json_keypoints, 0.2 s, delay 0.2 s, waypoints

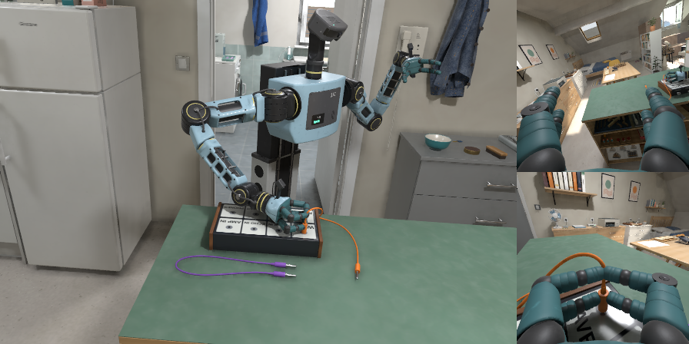R 421 -430 960, 97 24 -9, 24 -97 3, 0, tips 19 -5 108, 19 6 108, -19 11 108, -19 -11 108. L 312 346 1292, 72 -69 -7, -68 -67 -29, 112, tips 19 66 131, 19 -66 131, -19 -66 131, -19 66 131. Base. Camera 976 -1209 1534, -64 65 -41, 70 72 5
{"right": {"points": [305.0, -458.5, 970.9, 418.5, -419.9, 959.5, 423.4, -439.3, 960.1], "thumb": [18.6, -4.5, 107.8], "index": [18.6, 6.2, 108.4], "middle": [-18.6, 11.4, 108.2], "ring": [-18.6, -10.5, 107.9]}, "left": {"points": [226.0, 428.8, 1300.8, 267.3, 301.3, 1272.9, 356.8, 389.8, 1311.5], "thumb": [18.6, 66.1, 131.0], "index": [18.6, -66.2, 131.0], "middle": [-18.6, -66.2, 131.0], "ring": [-18.6, 66.2, 131.0]}, "base": [0.0, 0.0, 0.000]}

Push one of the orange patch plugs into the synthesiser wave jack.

{"right": {"points": [305.5, -457.9, 972.4, 417.6, -413.7, 960.6, 425.3, -444.3, 961.6], "thumb": [18.6, -15.7, 108.2], "index": [18.6, 16.7, 108.3], "middle": [-18.6, 17.5, 108.3], "ring": [-18.6, -17.6, 107.9]}, "left": {"points": [224.9, 429.9, 1300.2, 266.2, 302.3, 1272.4, 355.7, 390.9, 1311.1]}, "base": [0.4, -0.2, 0.001]}
